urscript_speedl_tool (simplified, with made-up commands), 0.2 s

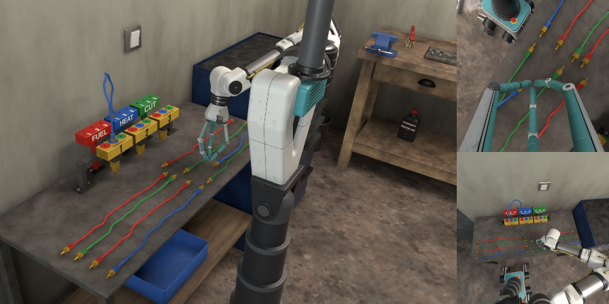R 1 880 1365, -10 98 -18, -91 -2 42, 5, tips 0 -10 199, 8 4 199, -7 5 199. Base. Camera 929, 4 53 85, 100 -8 0

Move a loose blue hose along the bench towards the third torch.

speedl(in_tool([-0.041, -0.026, -0.022, 0.01, -0.25, 0.58]), a=5)
rq_move(223)
set_thumb([0.000, -0.055, 0.001])
set_index([0.044, 0.024, 0.000])
set_middle([-0.048, 0.028, 0.001])
set_base([0.000, 0.000, 0.00])
